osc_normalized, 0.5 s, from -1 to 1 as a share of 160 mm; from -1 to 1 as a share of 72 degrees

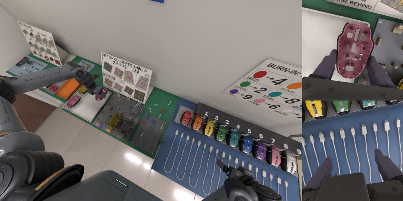R 296 -403 147, 34 0 -94, 0 -100 0, 94. L 379 548 82, 1 0 -100, 2 -100 0, 65. Base. Head 25 66. Camera 214 25 795, 37 17 -91, 42 -91 0

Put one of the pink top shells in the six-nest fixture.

[0.000, 0.000, 0.000, 0.000, 0.000, 0.000, -1.00, 0.039, -0.591, -0.086, 0.003, -0.003, -0.011, -0.31, 0.000, 0.000, 0.000, 0.000, 0.000]
